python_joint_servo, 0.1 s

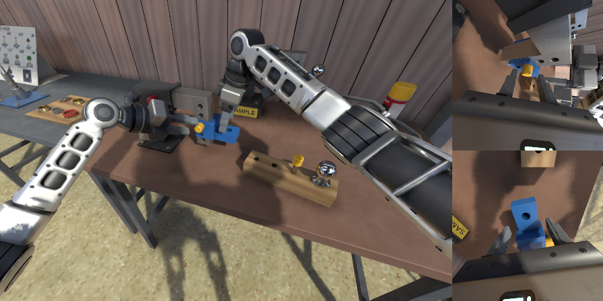R joints 78 8 -51 55 63 -100 -30, 595 -61 131, 10 20 -97, -92 39 -2, 72. L joints 45 25 -31 91 75 -62 -150, 571 49 135, 42 -78 -46, -26 -59 76, 40. Torso joints 337. Base. Camera 124 -9 419, 76 -8 -65, -11 -99 0
right.servo_j([1.359, 0.141, -0.891, 0.954, 1.091, -1.738, -0.523])
right.gripper.move(0.072)
left.servo_j([0.789, 0.441, -0.540, 1.591, 1.301, -1.086, -2.623])
left.gripper.move(0.040)
torso.move(0.337)
base.move(0.000, 0.000, 0.000)

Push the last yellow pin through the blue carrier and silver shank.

right.servo_j([1.370, 0.193, -0.894, 1.058, 1.095, -1.767, -0.605])
left.servo_j([0.805, 0.472, -0.523, 1.619, 1.355, -1.169, -2.524])
